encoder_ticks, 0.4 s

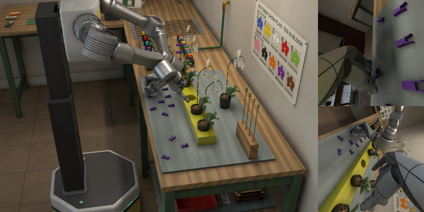R joints 51 107 -77 137 114 -14 -82, 471 -372 212, 54 1 -84, 1 100 2, 63, tips 10 -3 134, 16 105 135, 7 47 81, -11 44 71. L joints 61 13 -80 95 103 -101 -149, 354 -55 29, -38 -27 -88, 57 -82 0, 6, tips 17 -36 121, 18 -69 123, 7 -47 72, -11 -45 63. Torso joints 813. Base. Camera 133 -1901 1163, 12 83 -54, 99 -16 -2
2633,3264,1172,3602,3344,1891,1114,63,10,-3,134,16,105,135,7,47,81,-11,44,71,2741,2197,1134,3130,3220,900,358,6,17,-36,121,18,-69,123,7,-47,72,-11,-45,63,813,0,0,2048

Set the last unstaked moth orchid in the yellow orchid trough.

2636,3095,1159,3617,2973,1912,1391,63,10,-3,134,16,105,135,7,47,81,-11,44,72,2727,2308,1198,3311,3258,1018,623,12,16,-30,123,18,-71,124,7,-46,80,-11,-44,71,812,0,0,2048
